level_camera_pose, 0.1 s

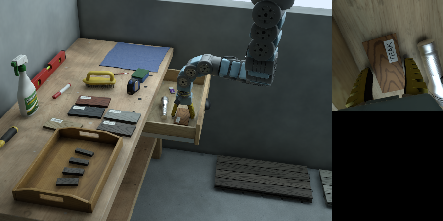R 121 1126 1671, 0 100 0, -98 0 19, 77. Base. Camera 1776, 2 55 84, 100 -3 0
R530781668500600500402500519077 B500500500

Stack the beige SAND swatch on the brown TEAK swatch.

R530775668500600500402500519077
